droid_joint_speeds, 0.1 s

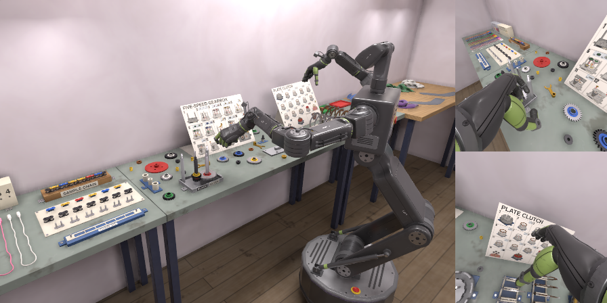R joints 92 78 -56 105 73 -96 55, 457 -431 323, 9 15 -98, 86 -51 0, 96, tips 15 -12 123, 21 106 124, 4 106 125, -13 107 122, -28 104 102. L joints 80 63 -78 100 47 -66 102, 601 341 159, 37 -32 -87, -67 -74 -1, 24, tips 17 -20 107, 17 -74 108, 6 -44 74, -10 -40 66, -21 -39 60. Torso joints 392. Base. Camera -142 1541 769, 47 -77 -42, -85 -52 -1

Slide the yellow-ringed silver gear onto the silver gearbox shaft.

[0.01, -0.01, 0.00, -0.01, 0.00, -0.01, -0.01, 0.00, 0.000, 0.000, 0.000, 0.000, 0.000, 0.000, 0.000, 0.000, 0.000, 0.000, 0.000, 0.000, 0.000, 0.000, 0.000, 0.21, -0.32, -0.41, 0.46, -0.27, -0.51, 0.86, 0.75, 0.000, 0.000, 0.000, 0.000, 0.000, 0.000, 0.000, 0.000, 0.000, 0.000, 0.000, 0.000, 0.000, 0.000, 0.000, -0.005, 0.000, 0.000, 0.00]
